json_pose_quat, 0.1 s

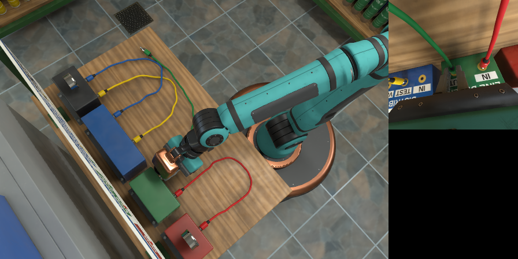R 570 -205 48, 66 -11 -74, 17 99 0, 15. Camera 694 -75 990, -29 -16 -94, -67 74 8
{"arm": {"position": [0.570, -0.205, 0.048], "rotation": [0.358, 0.078, 0.930, -0.030], "gripper": 0.015}}

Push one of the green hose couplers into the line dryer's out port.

{"arm": {"position": [0.569, -0.205, 0.048], "rotation": [0.361, 0.078, 0.929, -0.030], "gripper": 0.000}}
